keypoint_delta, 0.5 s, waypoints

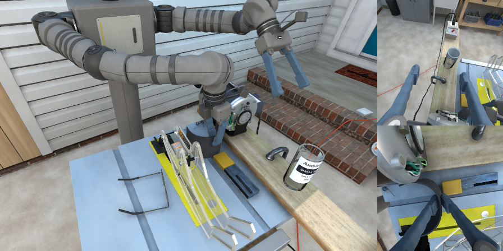R 109 468 507, 14 99 4, 49 -3 -87, 4. L 307 282 539, 37 68 -63, -86 0 -51, 100. Camera 551, 3 63 77, 100 -5 0

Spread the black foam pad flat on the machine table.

R493451507502501496497501503
